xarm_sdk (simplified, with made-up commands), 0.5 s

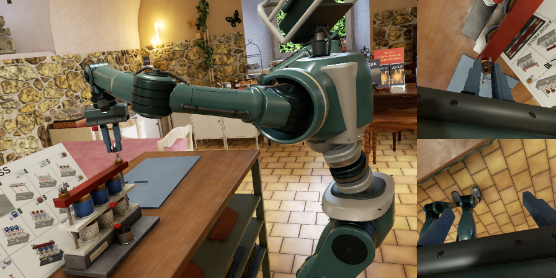R 349 -329 982, 0 0 -100, 0 -100 0, 110. L 516 364 1112, 1 -1 -100, 82 57 0, 17. Base. Camera -255 984 1341, 56 -79 -25, -83 -55 -13
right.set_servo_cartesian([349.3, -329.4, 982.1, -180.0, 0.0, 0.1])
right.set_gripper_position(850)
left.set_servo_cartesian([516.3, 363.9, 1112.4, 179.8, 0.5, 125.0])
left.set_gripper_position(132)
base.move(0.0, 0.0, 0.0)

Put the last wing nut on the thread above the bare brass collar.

right.set_servo_cartesian([349.4, -329.5, 982.0, -180.0, 0.0, 0.1])
left.set_servo_cartesian([518.9, 360.1, 1109.5, 179.8, 0.4, 125.0])
left.set_gripper_position(70)
base.move(0.0, -0.1, 0.0)
